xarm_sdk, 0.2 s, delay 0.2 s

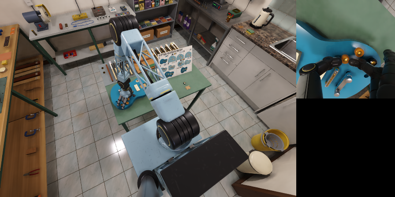R 614 74 61, -1 4 -100, -45 89 4, 17, tips 0 -22 158, 30 114 166, 0 18 160, -30 114 166. Camera -2 172 1111, 43 -23 -87, -48 -88 0
arm.set_servo_cartesian([613.9, 73.8, 61.1, 177.6, 0.3, -153.3])
arm.set_gripper_position(92)
arm.move_thumb(0.0, -21.9, 157.6)
arm.move_index(30.3, 113.5, 165.7)
arm.move_middle(0.0, 17.9, 160.0)
arm.move_ring(-30.3, 113.5, 165.6)

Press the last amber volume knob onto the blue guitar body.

arm.set_servo_cartesian([614.0, 73.9, 60.3, 177.6, 0.3, -153.3])
arm.set_gripper_position(132)
arm.move_thumb(0.0, -24.1, 157.6)
arm.move_index(30.3, 118.5, 162.2)
arm.move_middle(0.0, 22.4, 160.0)
arm.move_ring(-30.3, 118.5, 162.1)
